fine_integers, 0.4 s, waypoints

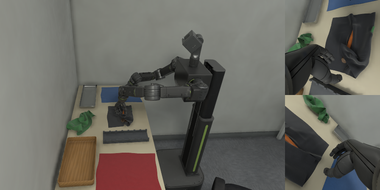R 499 -243 92, 0 -1 -100, 100 0 0, 35, tips 13 16 104, 17 63 105, 4 64 105, -10 64 102, -23 66 92. L 526 -3 109, -31 26 -91, -70 59 41, 42, tips 13 -12 104, 17 -67 105, 3 -66 106, -10 -67 103, -23 -69 92. Base. Camera 636 1297 1069, -16 -84 -52, -99 14 7
49873,-24263,9187,22183,22151,-6,3529,1264,1573,10404,1744,6316,10512,352,6407,10506,-1044,6405,10198,-2327,6607,9207,52571,-312,10872,12320,-26421,-5641,4212,1262,-1174,10450,1742,-6657,10523,336,-6635,10551,-1033,-6749,10260,-2297,-6905,9161,0,0,0

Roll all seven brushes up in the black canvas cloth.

49871,-24256,9179,22182,22170,-1,3572,1279,1538,10399,1741,6334,10501,350,6390,10478,-1046,6387,10195,-2294,6671,9177,53970,-7406,7974,10880,-25908,-7861,4201,1275,-1151,10451,1740,-6675,10524,331,-6677,10549,-1038,-6763,10256,-2297,-6987,9185,-4,15,-3
